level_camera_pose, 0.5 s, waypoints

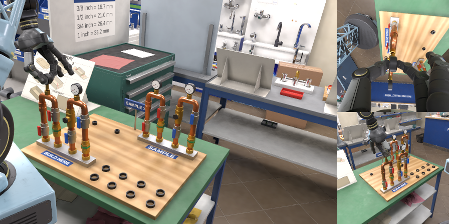R -421 393 1053, 30 94 -17, 46 1 89, 11, tips 0 -18 175, 30 95 177, 0 16 178, -30 95 176. Base. Camera 718, 4 42 90, 100 -9 0
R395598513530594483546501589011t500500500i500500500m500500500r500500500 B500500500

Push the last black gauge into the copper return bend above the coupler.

R395601513530594483546501589000t500526487m500457474
